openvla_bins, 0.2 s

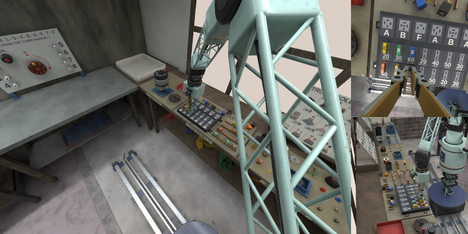R 118 -51 933, 0 67 74, 70 53 -48, 7. Base. Camera 711, 0 -67 -74

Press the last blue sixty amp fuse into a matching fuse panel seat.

128 133 134 128 128 128 1 128 128 128
